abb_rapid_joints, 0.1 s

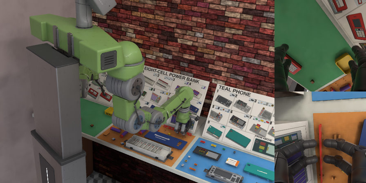R joints -13 8 44 46 146 108 -41, 593 -73 12, 15 5 -99, -93 -33 -16, 11, tips 18 -13 130, 18 13 131, -18 13 131, -18 -13 130. L joints 45 -32 86 58 121 147 -127, 338 456 111, 0 0 -100, 92 -39 0, 126, tips 18 74 147, 18 -74 147, -18 -74 147, -18 74 147. Torso joints 710. Base. Camera -628 -1095 1029, 58 68 -45, 77 -64 4
T_ROB_R: MoveAbsJ [-13.3,8.4,43.9,45.8,146.2,108.0,-40.9], vmax, fine, tool0;
T_ROB_R: g_MoveTo 10.7;
T_ROB_R: Set_thumb [18.4,-13.2,130.3];
T_ROB_R: Set_index [18.4,13.5,130.6];
T_ROB_R: Set_middle [-18.4,13.4,130.7];
T_ROB_R: Set_ring [-18.4,-12.8,130.4];
T_ROB_L: MoveAbsJ [45.2,-32.1,85.9,58.1,120.7,147.0,-127.3], vmax, fine, tool0;
T_ROB_L: g_MoveTo 126.1;
T_ROB_L: Set_thumb [18.4,74.0,146.6];
T_ROB_L: Set_index [18.4,-74.1,146.5];
T_ROB_L: Set_middle [-18.4,-74.1,146.5];
T_ROB_L: Set_ring [-18.4,74.1,146.5];
Set_torso [710.4];
Set_base [0.0,0.0,0.0];

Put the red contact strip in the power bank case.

T_ROB_R: g_MoveTo 2.0;
T_ROB_R: Set_thumb [18.4,-9.1,130.3];
T_ROB_R: Set_index [18.4,8.3,130.6];
T_ROB_R: Set_middle [-18.4,8.2,130.7];
T_ROB_R: Set_ring [-18.4,-7.8,130.4];
Set_base [0.1,0.0,0.0];
